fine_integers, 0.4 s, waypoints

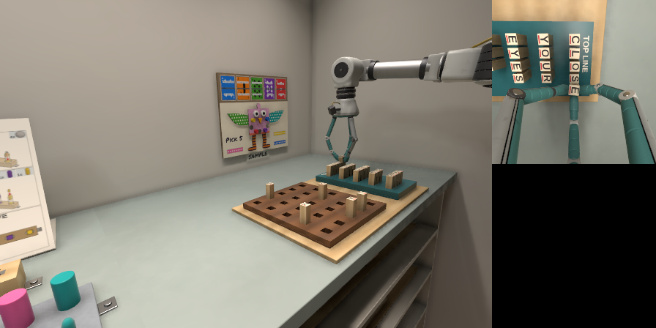R 667 -426 75, 1 -2 -100, 91 -42 2, 12, tips 0 -15 199, 11 8 199, -7 4 198. Base. Camera 183 303 258, 81 -53 -23, -56 -83 -5
66734,-42638,7498,26285,16827,-49,1152,0,-1461,19923,1108,801,19915,-709,411,19775,0,0,0

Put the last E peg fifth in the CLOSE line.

66726,-42613,11180,26282,16825,-38,0,0,-1062,19838,765,361,19748,-666,405,19782,10,14,0
